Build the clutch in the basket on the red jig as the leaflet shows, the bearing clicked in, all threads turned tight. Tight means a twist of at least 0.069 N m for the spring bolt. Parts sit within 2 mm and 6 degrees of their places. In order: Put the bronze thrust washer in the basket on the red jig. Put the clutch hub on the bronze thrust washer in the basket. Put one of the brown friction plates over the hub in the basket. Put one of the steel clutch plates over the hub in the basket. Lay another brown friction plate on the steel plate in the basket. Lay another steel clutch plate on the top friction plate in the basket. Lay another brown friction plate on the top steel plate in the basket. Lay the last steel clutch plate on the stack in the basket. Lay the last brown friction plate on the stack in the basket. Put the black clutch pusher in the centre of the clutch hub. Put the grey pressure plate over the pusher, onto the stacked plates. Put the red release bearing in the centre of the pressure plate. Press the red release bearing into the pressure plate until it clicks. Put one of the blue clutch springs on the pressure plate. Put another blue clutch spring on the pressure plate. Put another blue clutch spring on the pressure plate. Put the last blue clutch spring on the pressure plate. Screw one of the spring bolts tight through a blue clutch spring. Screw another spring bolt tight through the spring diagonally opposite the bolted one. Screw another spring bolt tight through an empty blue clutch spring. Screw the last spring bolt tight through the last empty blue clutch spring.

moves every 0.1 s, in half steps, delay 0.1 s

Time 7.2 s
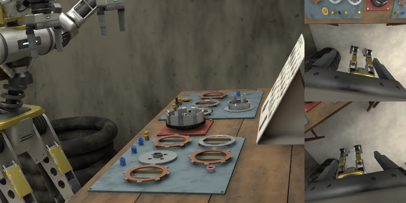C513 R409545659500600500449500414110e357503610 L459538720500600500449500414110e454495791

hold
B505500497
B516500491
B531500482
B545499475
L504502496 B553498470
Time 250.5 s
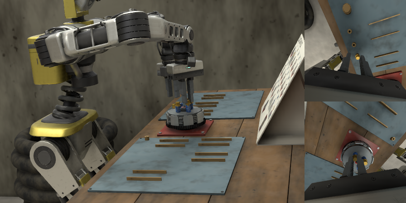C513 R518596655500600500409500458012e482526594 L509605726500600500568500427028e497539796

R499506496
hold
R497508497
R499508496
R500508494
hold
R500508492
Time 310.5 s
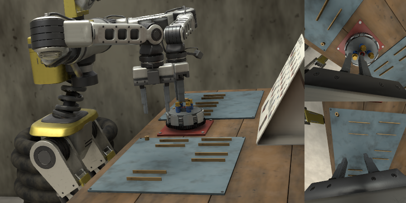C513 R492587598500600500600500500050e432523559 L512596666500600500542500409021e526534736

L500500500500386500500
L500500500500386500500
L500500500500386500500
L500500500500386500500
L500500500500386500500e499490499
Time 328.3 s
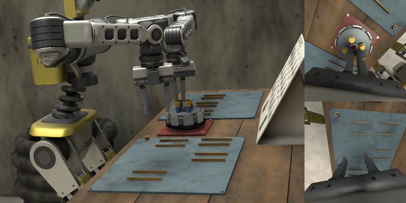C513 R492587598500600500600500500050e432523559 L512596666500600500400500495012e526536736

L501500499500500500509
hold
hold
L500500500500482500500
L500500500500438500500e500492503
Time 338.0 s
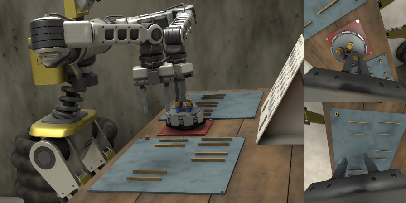C513 R492587598500600500600500500050e432523559 L512596666500600500445500584015e526531736

hold
L501500499500500500496
hold
L501500499500516500496
L501500499500560500500
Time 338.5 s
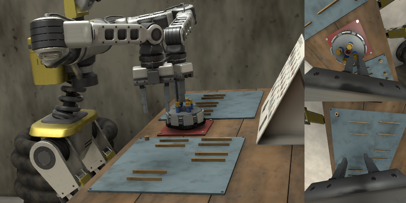C513 R492587598500600500600500500050e432523559 L512596666500600500450500587012e526531736

L501500499500596500500
L501500499500608500500
L501500499500610500500e500498500
L501500499500610500500
L501500499499610499500
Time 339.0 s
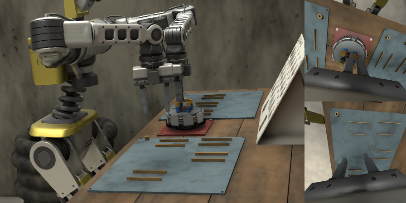C513 R492587598500600500600500500050e432523559 L512596666499600500544500590012e526532736

L501500499499610499500
L501500499500610500500
L501500499500610500500
L501500499499610499500
L501500499499608499500e500496503
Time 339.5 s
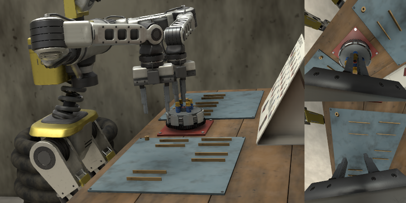C513 R492587598500600500600500500050e432523559 L512597666500600500600500506012e526534736

L501500499500608500500
L501500499500610500500
L503500500500610500500
L503500500500610500500
L501500499500608500500
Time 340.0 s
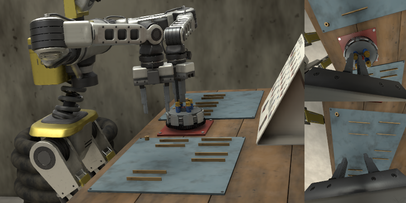C513 R492587598500600500600500500050e432523559 L512597666500600500556500417012e526534736

L501500499500608500500
L501500499500610500500
L501500499500610500500e500496500
L503500500500610500500
L501500499500610500500
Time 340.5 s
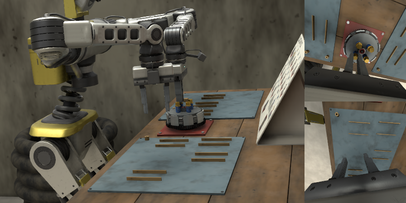C513 R492587598500600500600500500050e432523559 L512597666500600500457500410012e526535736

L501500499500608500500
L501500499499610499500
L501500499499594499500
L501500499500550500500
L501500501500516500504
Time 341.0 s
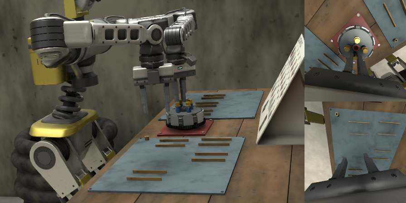C513 R492587598500600500600500500050e432523559 L512597665500600500404500471013e526536736

hold
hold
hold
hold
L501500501500500500510
L501500501500500500508
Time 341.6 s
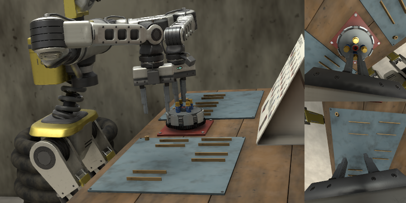C513 R492587598500600500600500500050e432523559 L512597666500600499404500473023e526536736

hold
hold
L500494500
L500478500
L499456501500498500539
L499432504500496500500
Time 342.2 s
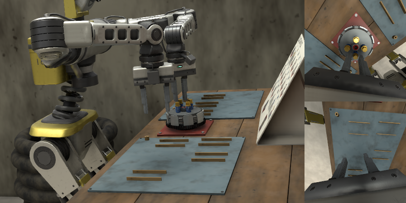C513 R492587598500600500600500500050e432523559 L512593666500600499404500473021e526533737

L499418510503486500500e494450509
L496418518501466501500
L493422527500452500500
L493424533500448500500
L495432528500452500500
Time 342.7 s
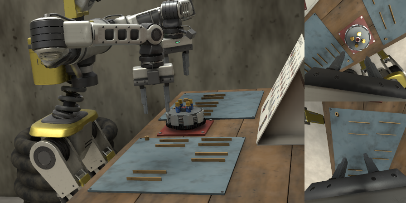C513 R492587598500600500600500500050e432523559 L511571671500600500415500447060e524521742

L496452521500464500500
L497470511501478501500
L500486506501490501500
hold
L500502500
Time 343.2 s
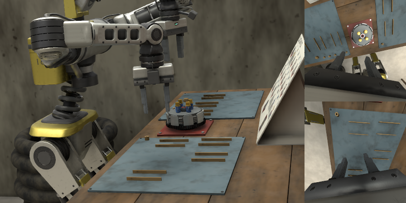C513 R492587598500600500600500500050e432523559 L510562675500600500431500428060e523517745

hold
hold
hold
hold
hold
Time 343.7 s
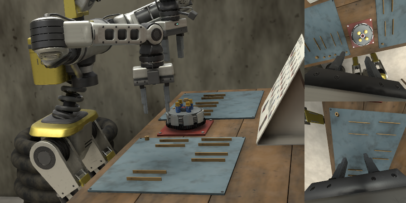C513 R492587598500600500600500500050e432523559 L510562675500600500431500428060e523517745

hold
hold
hold
hold
hold
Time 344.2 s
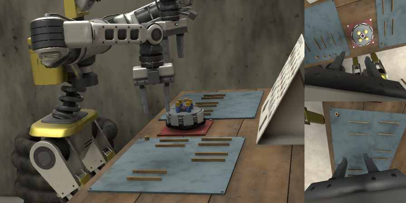C513 R492587598500600500600500500050e432523559 L510562675500600500431500428060e523517745

done
